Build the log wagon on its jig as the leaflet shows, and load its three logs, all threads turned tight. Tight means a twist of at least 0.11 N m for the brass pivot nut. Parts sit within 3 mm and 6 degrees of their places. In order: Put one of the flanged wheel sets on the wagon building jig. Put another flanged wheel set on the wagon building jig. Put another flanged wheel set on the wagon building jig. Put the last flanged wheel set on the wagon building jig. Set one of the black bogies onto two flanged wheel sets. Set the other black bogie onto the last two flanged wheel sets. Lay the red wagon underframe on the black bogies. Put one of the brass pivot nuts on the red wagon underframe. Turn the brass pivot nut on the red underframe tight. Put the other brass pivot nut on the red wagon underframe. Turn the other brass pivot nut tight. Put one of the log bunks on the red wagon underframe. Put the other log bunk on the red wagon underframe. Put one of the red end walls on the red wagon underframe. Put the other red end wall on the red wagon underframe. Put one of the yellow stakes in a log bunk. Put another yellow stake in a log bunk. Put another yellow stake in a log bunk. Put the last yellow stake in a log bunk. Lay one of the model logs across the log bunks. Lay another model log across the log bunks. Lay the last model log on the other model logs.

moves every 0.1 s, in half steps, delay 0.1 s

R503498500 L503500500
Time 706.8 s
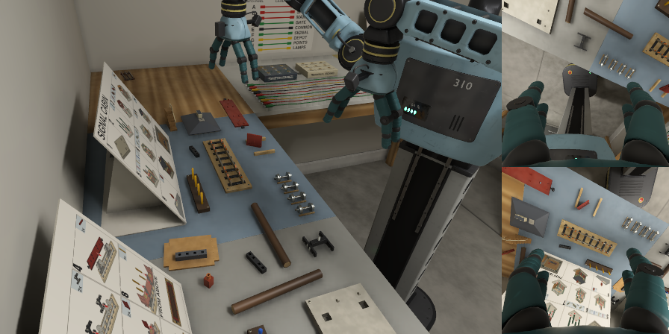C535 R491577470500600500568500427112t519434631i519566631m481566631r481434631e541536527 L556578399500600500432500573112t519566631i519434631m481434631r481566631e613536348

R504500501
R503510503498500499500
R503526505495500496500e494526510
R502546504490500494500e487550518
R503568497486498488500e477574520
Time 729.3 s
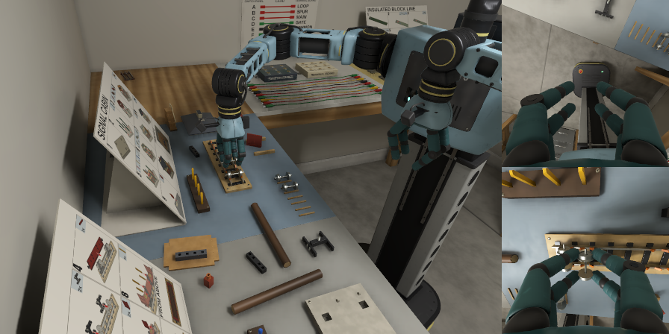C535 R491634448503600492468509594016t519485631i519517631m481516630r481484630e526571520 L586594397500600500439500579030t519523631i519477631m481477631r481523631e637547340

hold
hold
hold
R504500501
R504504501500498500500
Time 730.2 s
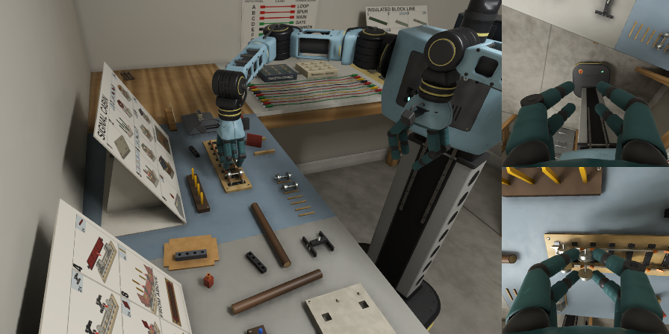C535 R491635448503600492467509594016t519485631i519517631m481516630r481484630e526571520 L586594397500600500439500579030t519523631i519477631m481477631r481523631e637547340

R503510500
R503510500
R503508500
R503508500t499507497i501488495m501489496r501510497
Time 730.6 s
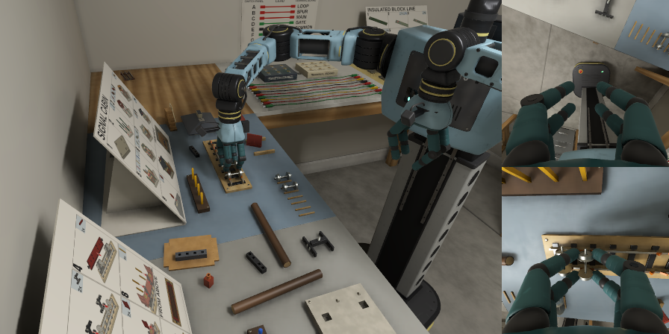C535 R491637448503600492467509594016t519485631i519517631m481516630r481484630e526572519 L586594397500600500439500579030t519523631i519477631m481477631r481523631e637547340

R503506500
R503506500
R503498500
hold
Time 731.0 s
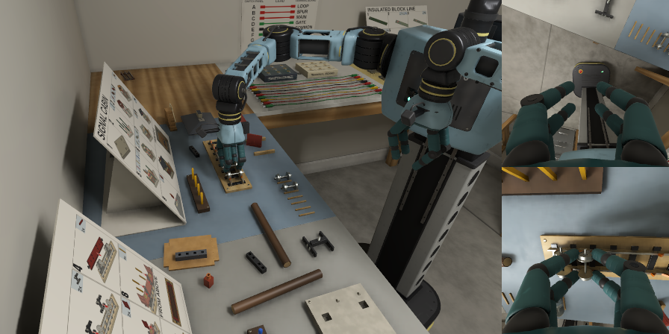C535 R491638448503600492467509594016t519484630i519516630m481516630r481484631e525572519 L587594397500600500439500579030t519523631i519477631m481477631r481523631e637547340

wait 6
R503498500i501489496m501489496r501511496
hold
hold
hold
R503500500
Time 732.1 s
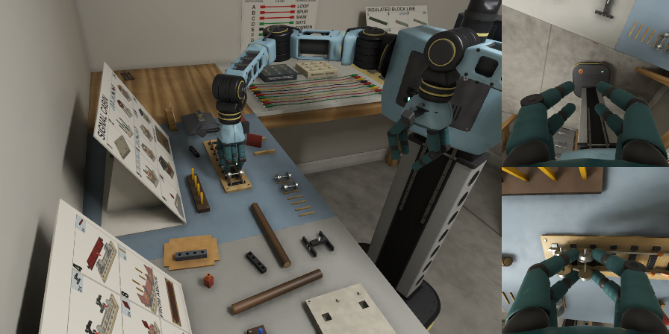C535 R491638448503600492467509594016t519484630i519516630m481516630r481484631e526572519 L587594397500600500439500579030t519523631i519477631m481477631r481523631e637547340

R503502500
R503504500
R503504500
hold
R503498500
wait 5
R502500501t500504499i501493498m501493498r501507498
Rt500501500i500499500m500499500r500501500
R500498503t500498500i500502500m500502500r500498500
R502494501t500496500i500504500m500504500r500496500
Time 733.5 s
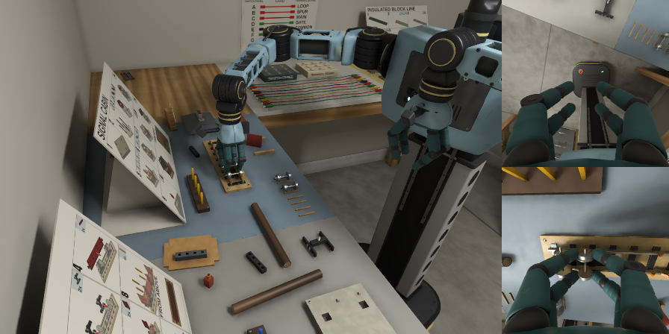C535 R491638448503600492467509594018t519483631i519518631m481517631r481483631e526572519 L587594397500600500439500579030t519523631i519477631m481477631r481523631e637547340

R502484501
R506472500
R519454493r500498500
R539442486i500499500r500499500
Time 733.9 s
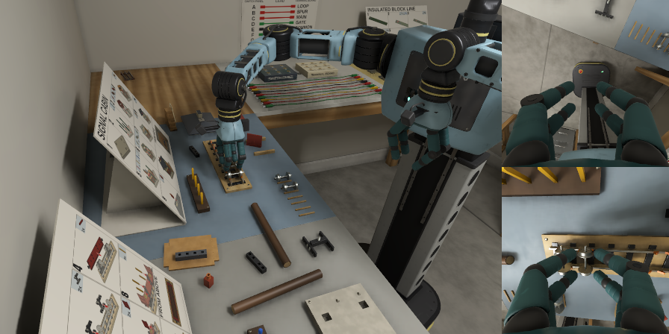C535 R491635448503600492467509594024t519480631i519520630m481520631r481480631e526571520 L586594397500600500439500579030t519523631i519477631m481477631r481523631e637547340

R577442472503500503500t500499500i500500501
R615454456506500502500i500501500m500501500
R643474444509500502500
R655494441509500502500i500501500r500499500
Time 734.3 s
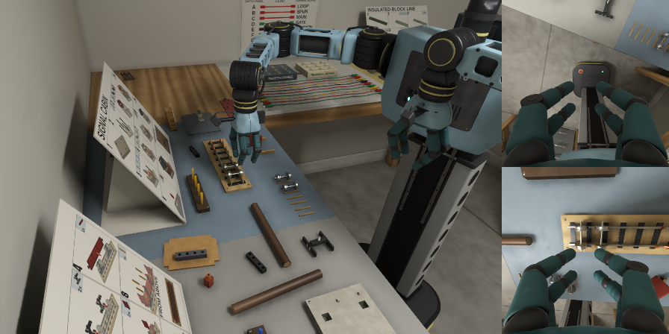C535 R503627443502600493467507594025t519479631i519521631m481521631r481479631e526569521 L586594397500600500439500579030t519523631i519477631m481477631r481523631e637547340

R650518442509500502500
R635538450509500502500e483510435
R601550463507500501500
R565552477
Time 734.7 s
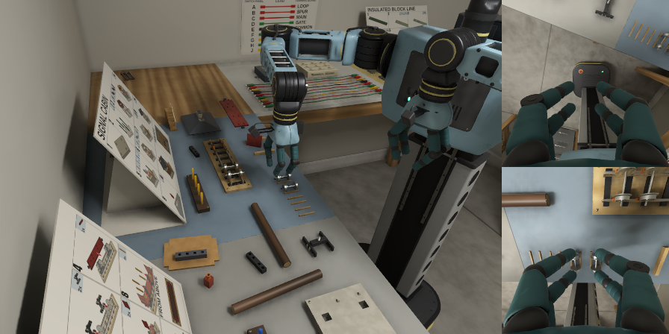C535 R526630435500600498468501595026t519479631i519521631m481521631r481478631e523570513 L587594397500600500439500579030t519523631i519477631m481477631r481523631e637547340

R533538489
hold
hold
hold
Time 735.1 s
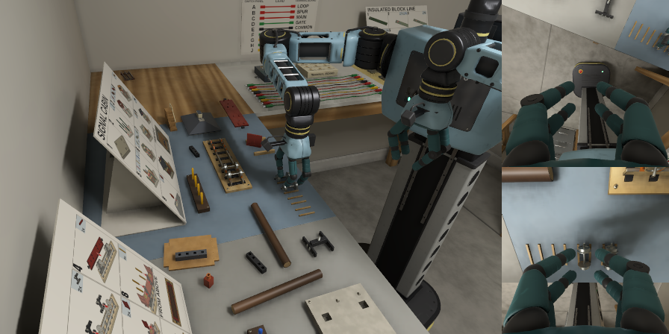C535 R532636432500600500468500595026t519479631i519521631m481521631r481478631e522572508 L587594397500600500439500579030t519523631i519477631m481477631r481523631e637547340

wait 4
R502500501
hold
hold
R503512500500502500500
R504524498
R505536497502502501500
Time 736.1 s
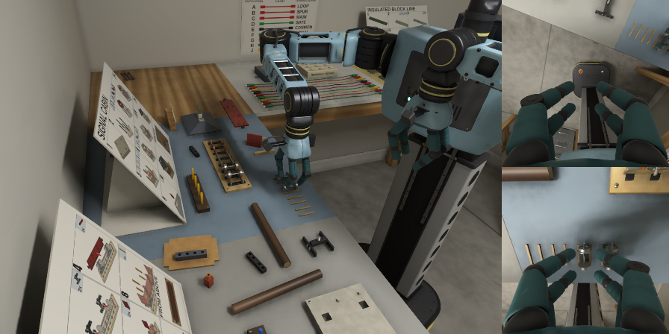C535 R532636432500600499468500595026t519479631i519521631m481521631r481478631e522573508 L587594397500600500439500579030t519523631i519477631m481477631r481523631e637547340

R504536498
R503526500
hold
hold
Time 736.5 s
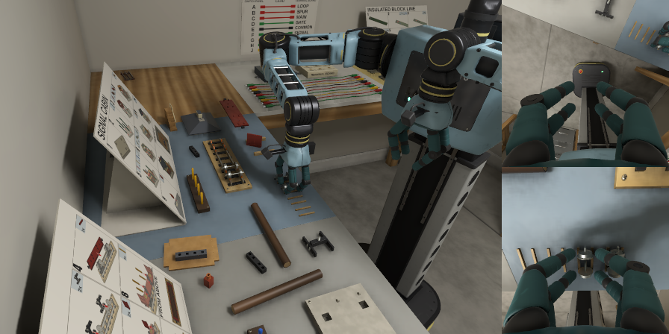C535 R532642432500600500469500595026t519479631i519521631m481521631r481478631e522575507 L587594397500600500439500579030t519523631i519477631m481477631r481523631e637547340

Rt500504500i500496500m500496500r500505500
hold
R502500501i500496500
Rt500504500i500496500m500496500r500505500
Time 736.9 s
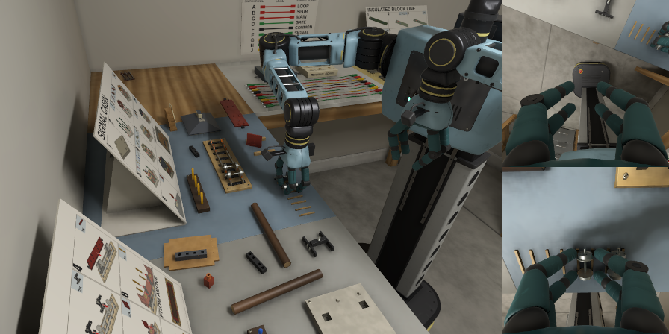C535 R532643432500600500469500595021t519482631i519519631m481519631r481481631e522575507 L587594397500600500439500579030t519523631i519477631m481477631r481523631e637547340

Rt500499500i500496500m500501500r500499500
Rt500501500i500498500m500498500r500503499
Rt500504499i500493498m500493498r500508497
Rt500508497i500489496m500488496r500514495
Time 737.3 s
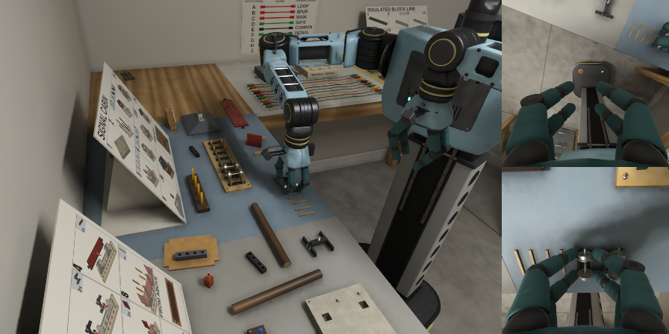C535 R532643432500600500469500595019t519482631i519517631m481518631r481482631e522575507 L587594397500600500439500579030t519523631i519477631m481477631r481523631e637547340

Rt500508497i500488495m500488496
hold
hold
R502486501
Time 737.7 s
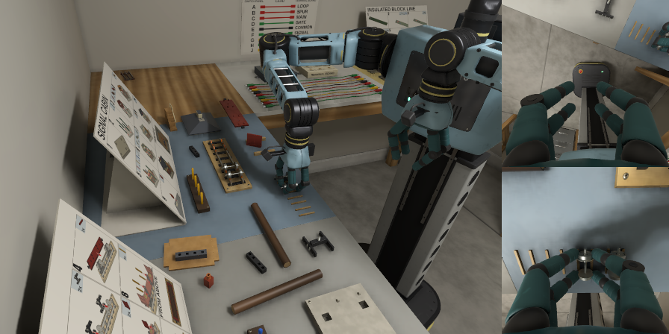C535 R532643432500600500468500595016t519484630i519516631m481516631r481484631e522575507 L587594397500600500439500579030t519523631i519477631m481477631r481523631e637547340

R500474503
R492454509
R479440521
R452434543
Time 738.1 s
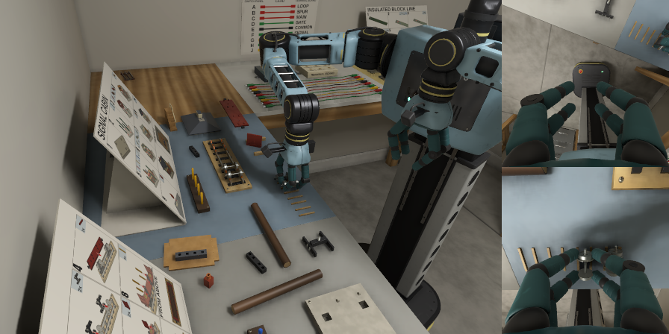C535 R532640433500600500469500595016t519484630i519516631m481516631r481484631e522574508 L587594397500600500439500579030t519523631i519477631m481477631r481523631e637547340

R426436568
R403448585
R389460597
R383474605
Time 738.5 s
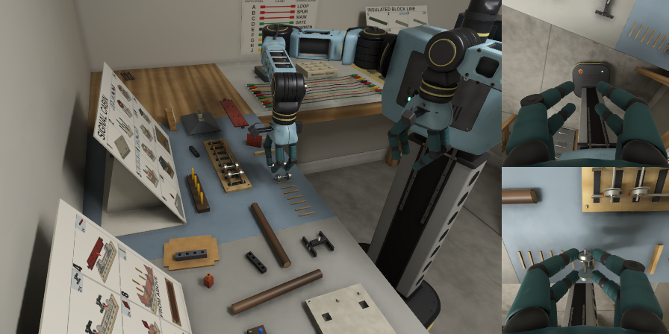C535 R521630441500600500469500595016t519484630i519516631m481516631r481484631e525570518 L587594397500600500439500579030t519523631i519477631m481477631r481523631e637547340

R382486606
R380498608
R382508606
R388518599
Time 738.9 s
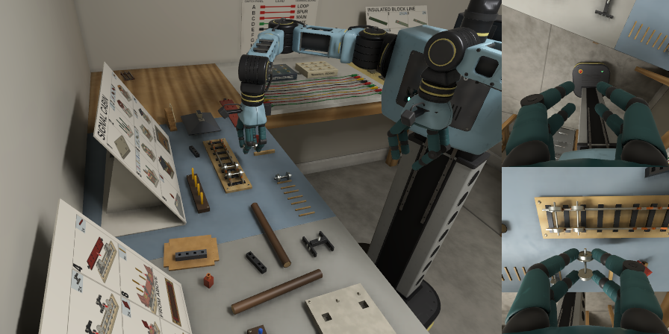C535 R502627458500600500468500595016t519484630i519516631m481516631r481484631e530569529 L587594397500600500439500579030t519523631i519477631m481477631r481523631e637547340

R403526588
R427534566
R452536543
R476528524
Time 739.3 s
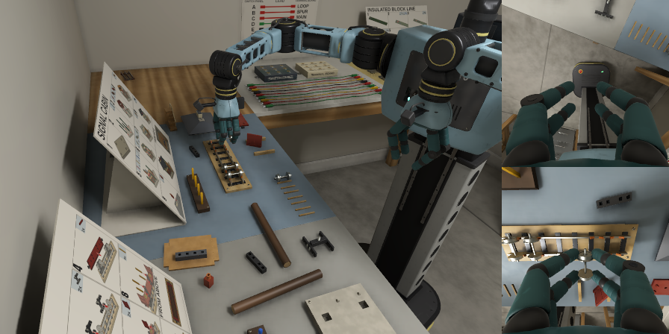C535 R485630473500600500469501595016t519484630i519516631m481516631r481484631e532569533 L586594397500600500439500579030t519523631i519477631m481477631r481523631e637547340

hold
hold
hold
hold
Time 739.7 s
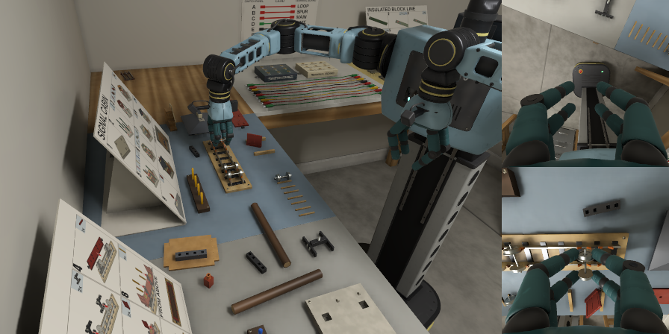C535 R482634476500600500469500595016t519484630i519516631m481516631r481484631e532570533 L586594397500600500439500579030t519523631i519477631m481477631r481523631e637547340

hold
hold
hold
R503496497e494492495
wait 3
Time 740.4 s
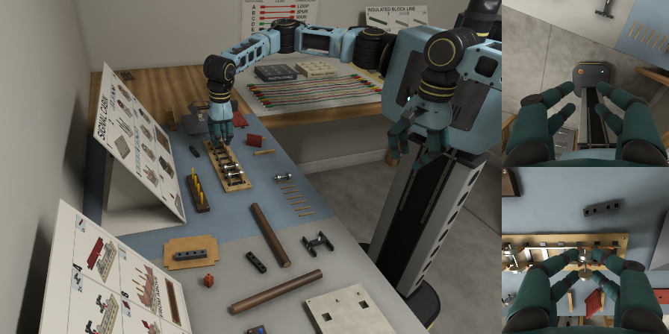C535 R482634475500600500468500595016t519484630i519516631m481516630r481484631e532569533 L586594397500600500439500579030t519523631i519477631m481477631r481523631e637547340

hold
hold
R503502500
R504506498
R504510498501500498500
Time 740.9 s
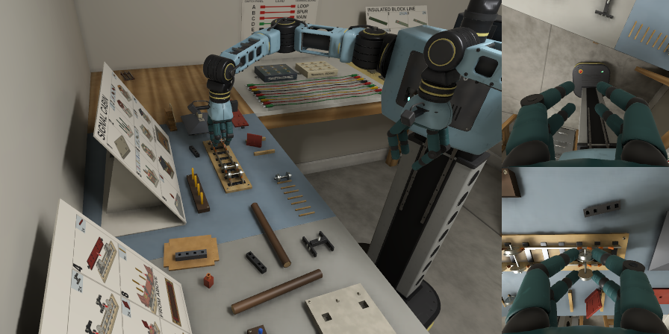C535 R482634475500600500469500595016t519484630i519516631m481516631r481484631e532569533 L586594397500600500439500579030t519523631i519477631m481477631r481523631e637547340

R504512498
R504512498
R503514500
R503512500
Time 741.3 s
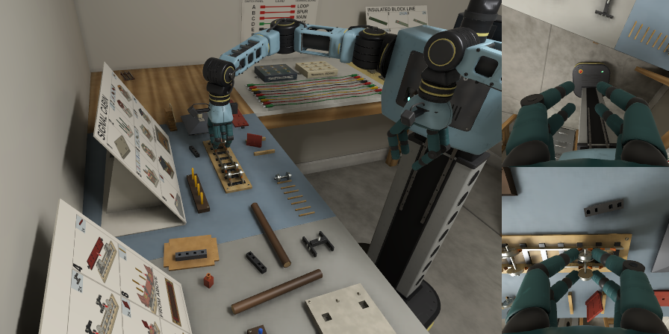C535 R482636475500600501468499595016t519484630i519516631m481516630r481484631e532570532 L586594397500600500439500579030t519523631i519477631m481477631r481523631e637547340

R503510500
R503506500
R503506500
R503506500
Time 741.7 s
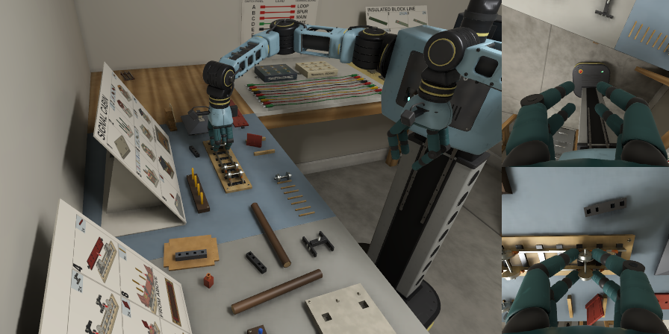C535 R482638475500600501469499595016t519484630i519516631m481516630r481484631e532570532 L586594397500600500439500579030t519523631i519477631m481477631r481523631e637547340

R503506500
R503498500
hold
hold
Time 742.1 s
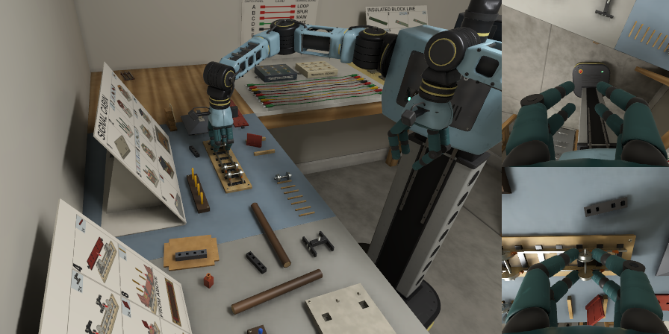C535 R482638475500600501469499595016t519484630i519516631m481516631r481484631e532570532 L587594397500600500439500579030t519523631i519477631m481477631r481523631e637547340

hold
hold
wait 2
Rt499504499i500491497m500492497r500509497
Rt500501500i500497499m500497499r500503499
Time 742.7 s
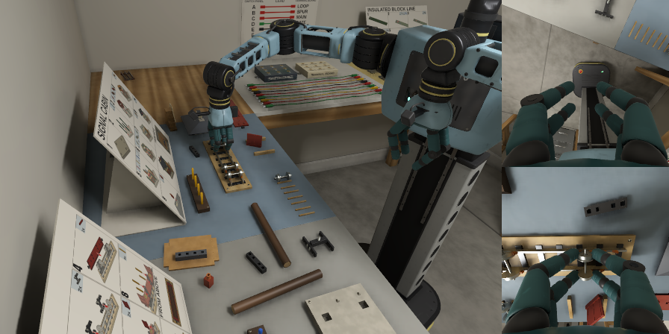C535 R482638475500600501469499595016t519484630i519516631m481516631r481484631e532570532 L587594397500600500439500579030t519523631i519477631m481477631r481523631e637547340

Rt500499500i500501500m500501500r500499500
Rt500497500i500503500m500503500r500497500
Rt500496500i500504500m500504500r500496500
hold
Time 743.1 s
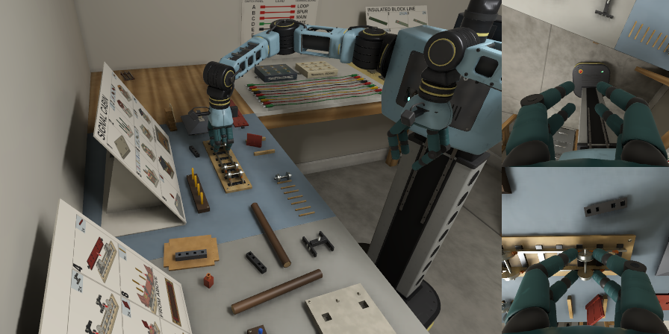C535 R482638475500600501468499595020t519482630i519518631m481518631r481482631e532570532 L586594397500600500439500579030t519523631i519477631m481477631r481523631e637547340

Rt500499500
R502498501i500503500m500503500
hold
R502496501i500504501
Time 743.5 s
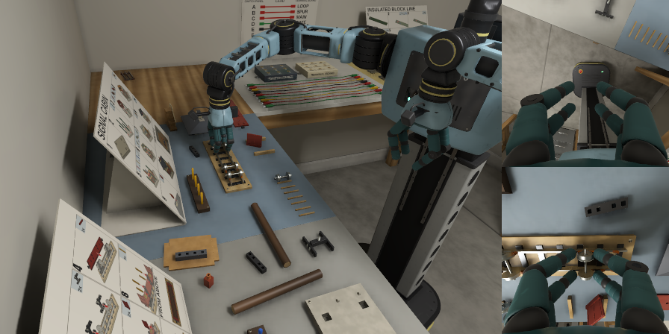C535 R482638475500600501468499595023t519480631i519519630m481519630r481479631e532570532 L587594397500600500439500579030t519523631i519477631m481477631r481523631e637547340

R502494501i500504501m500503501
R502486501
R504474498i500504501
R516458490
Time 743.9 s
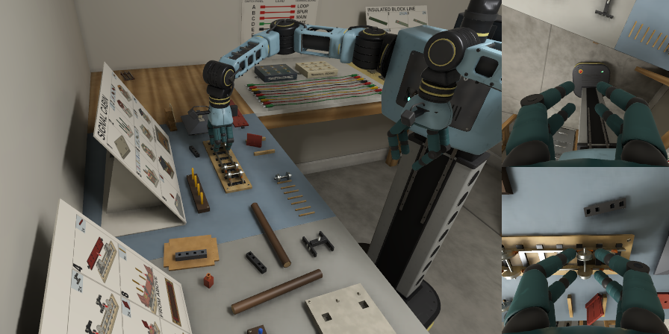C535 R482637475500600501469499595026t519480631i519522631m481522631r481479631e532570532 L586594397500600500439500579030t519523631i519477631m481477631r481523631e637547340

R532446478i500499500m500499500
R566446457t500499500m500499500
R597452436
R622468420r500499500
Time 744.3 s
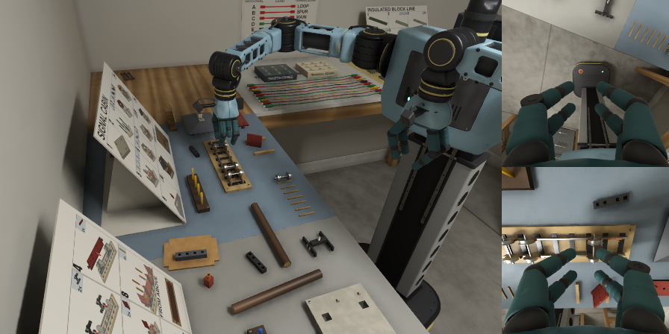C535 R488629471500600501469499595026t519480631i519522631m481521631r481479631e532569533 L586594397500600500439500579030t519523631i519477631m481477631r481523631e637547340

R635482411498498499500
R641498408
R641510408498500499500e472502452
R633524414
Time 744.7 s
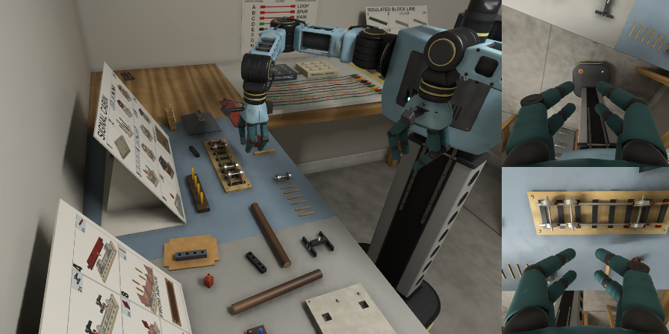C535 R509627457499600500468499595026t519479631i519522631m481521631r481478631e531569531 L587594397500600500439500579030t519523631i519477631m481477631r481523631e637547340

R616536424
R588544444498500499500
R558546463
R531534482
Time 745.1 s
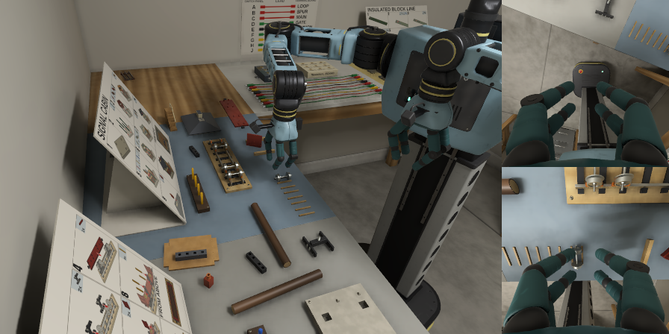C535 R526632445499600500468499595026t519479631i519522631m481521631r481478631e527570522 L587594397500600500439500579030t519523631i519477631m481477631r481523631e637547340

hold
R507506498
hold
hold
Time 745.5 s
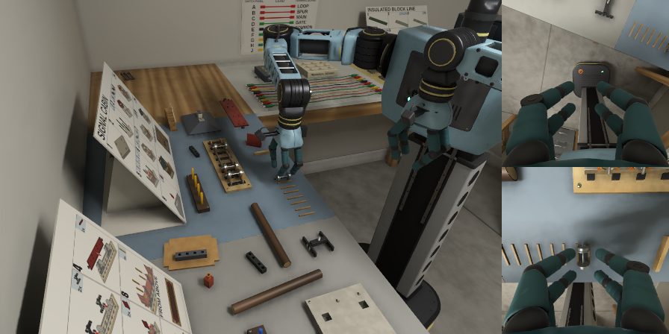C535 R528636444500600500468500595026t519479631i519522631m481521631r481478631e526572520 L587594397500600500439500579030t519523631i519477631m481477631r481523631e637547340

hold
R503506497
R504514495
R504524495
R503530497
R504530498
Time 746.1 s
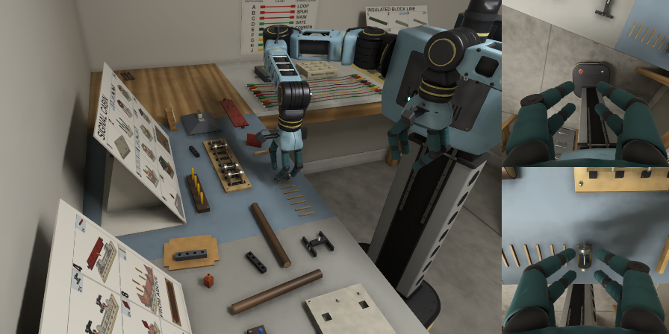C535 R528638443500600500468500595026t519479631i519522631m481521631r481478631e525572519 L587594397500600500439500579030t519523631i519477631m481477631r481523631e637547340

R503526500500500500500
hold
hold
hold
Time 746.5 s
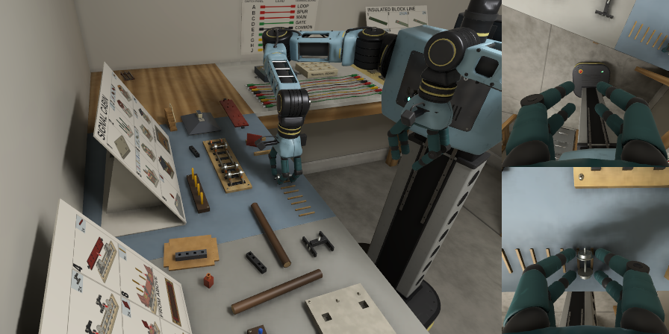C535 R529642443500600500468500595026t519479631i519522631m481521631r481478631e525574518 L587594397500600500439500579030t519523631i519477631m481477631r481523631e637547340

Rt499504500i500495500m500496500r500505500
hold
Rm500495500
Rt500504500i500495500m500496500r500505500
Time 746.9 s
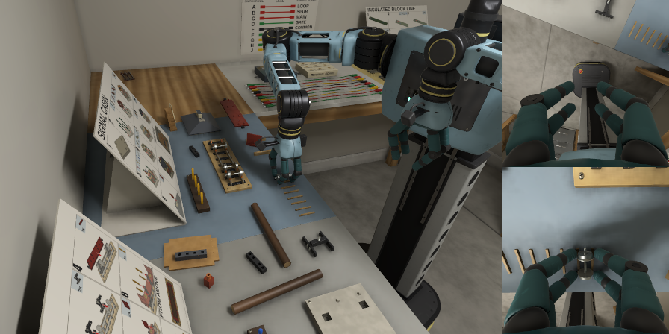C535 R529643443500600500468500595021t518482631i519519631m481519631r481481631e525574518 L587594397500600500439500579030t519523631i519477631m481477631r481523631e637547340

Rt501500500i500499500m500499500r500501500
Rt500503499i500494498m500494498r500506498
Rt500506498i500489496m500489496r500511496
Rt500508497i500487495m500487495r500513495
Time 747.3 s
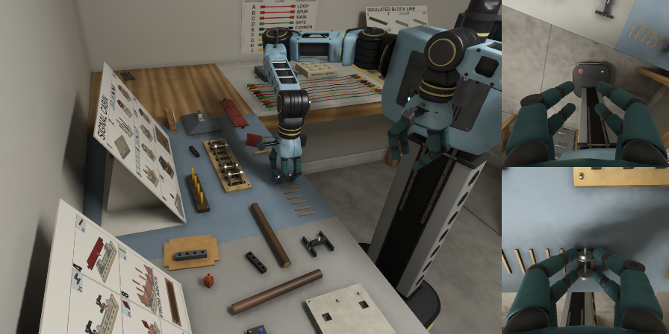C535 R529642443500600500468500595019t519482631i519517631m481517631r481483631e525574518 L587594397500600500439500579030t519523631i519477631m481477631r481523631e637547340

hold
Rm500489496
hold
hold
R503488500
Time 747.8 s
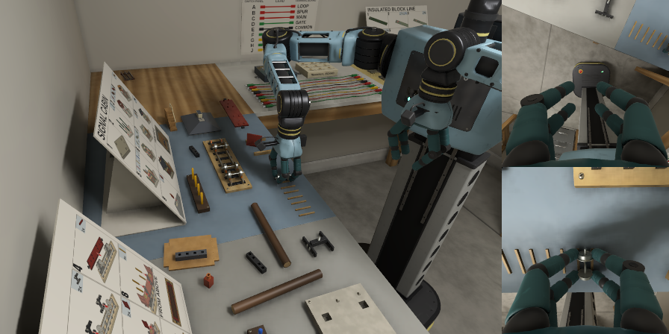C535 R529643443500600500468500595016t519484630i519516631m481516631r481484631e525574518 L587594397500600500439500579030t519523631i519477631m481477631r481523631e637547340

R502474501
R493456508
R480442517
R453436539498500499500
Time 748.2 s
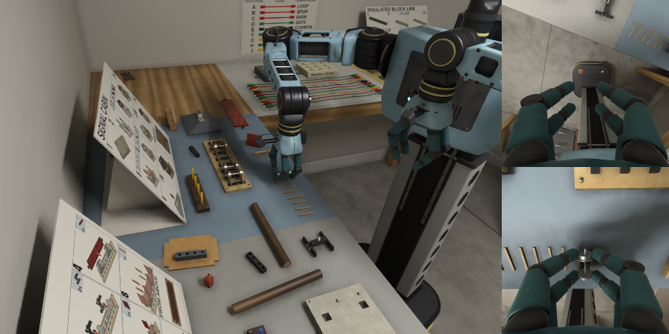C535 R528639443500600500468500595016t519484630i519516631m481516631r481484631e526573519 L587594397500600500439500579030t519523631i519477631m481477631r481523631e637547340

R426436561497500497500
R404446584495500496500
R390458593494500498500
R384474601494500498500
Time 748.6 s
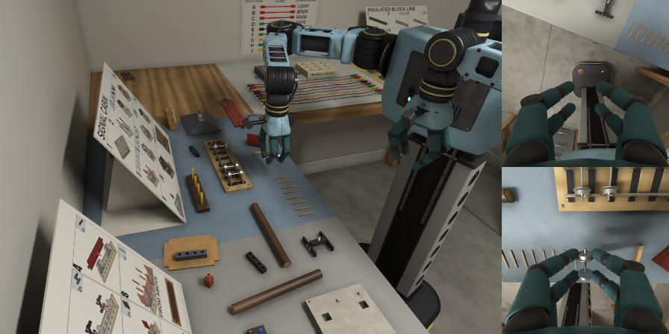C535 R516629453501600497468503595016t519484630i519516631m481516631r481484631e531569531 L587594397500600500439500579030t519523631i519477631m481477631r481523631e637547340

R381486601496500499500
R380498602494500500500
R381508601494500500500
R391520596494500500500
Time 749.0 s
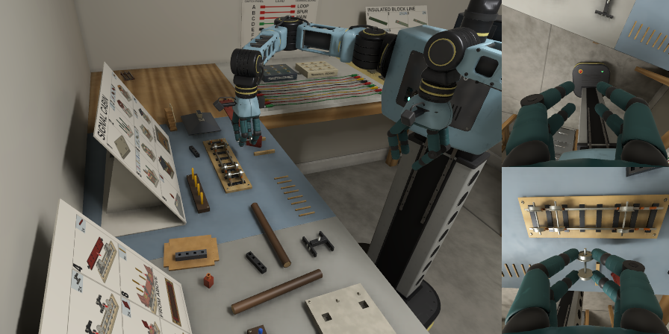C535 R499626467503600494468506595016t519484630i519516631m481516631r481484631e535569537 L587594397500600500439500579030t519523631i519477631m481477631r481523631e637547340

R404528584
R429534563
R453534542
R476526522
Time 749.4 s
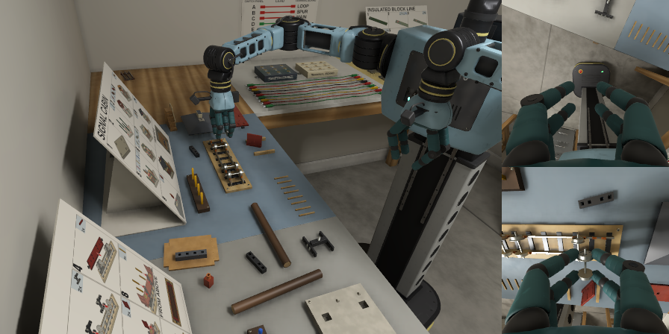C535 R482630481504600491468510594016t519484630i519516631m481516631r481484631e536569538 L586594397500600500439500579030t519523631i519477631m481477631r481523631e637547340

hold
hold
hold
hold
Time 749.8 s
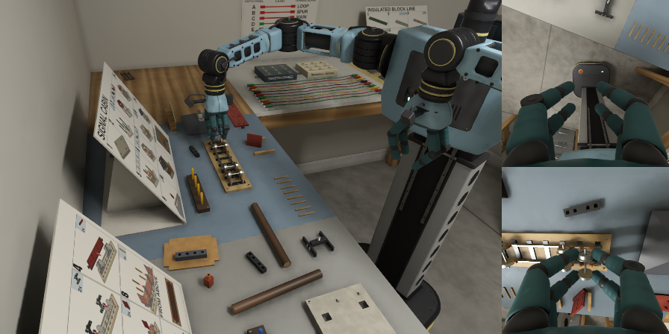C535 R479634484503600492468509594016t519484630i519516631m481516631r481484631e536570538 L587594397500600500439500579030t519523631i519477631m481477631r481523631e637547340

R503502500
R503506497
R503510497
R504512498498500499500
R503512500
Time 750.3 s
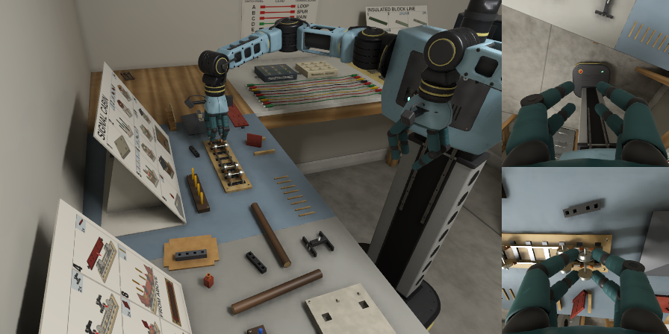C535 R479635484503600492468509594016t519484630i519516631m481516631r481484631e536570537 L586594397500600500439500579030t519523631i519477631m481477631r481523631e637547340

R503512500
R503512500
R503510500
R503508500t499506498i501488495m501489496r501512495
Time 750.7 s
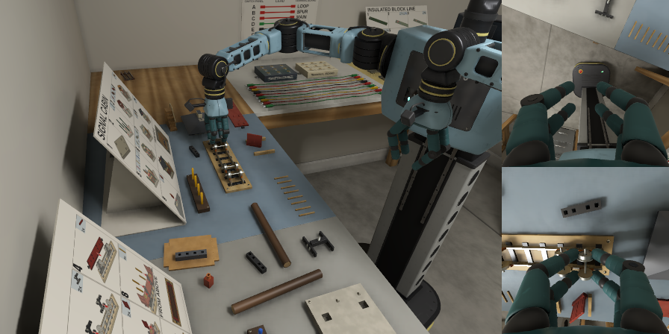C535 R479637484504600491468510594016t519484630i519516631m481516631r481484631e535570537 L586594397500600500439500579030t519523631i519477631m481477631r481523631e637547340

R503506500i501488495m501489496r501512495
R503506500i501489496m501489496r501512495
R503496500i501489496m501489496r501512496
R503496497i501489496m501489496r501512496
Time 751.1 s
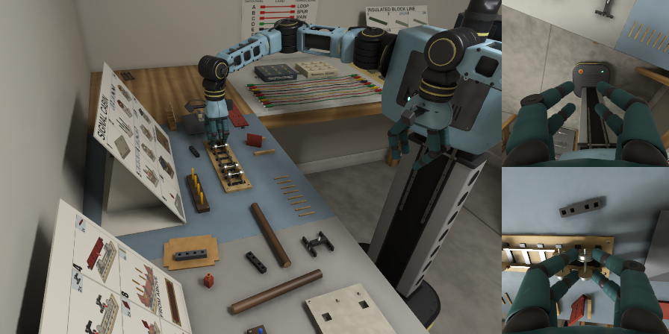C535 R479638484503600491468509594016t519484630i519516630m481516630r481484630e535571537 L587594397500600500439500579030t519523631i519477631m481477631r481523631e637547340

Ri501489496m501489496r501512496
Ri501489496m501489496r501512495
Ri501489496m501489496r501512495
Ri501489496m501489496r501512495
Ri501489496m501489496r501512496
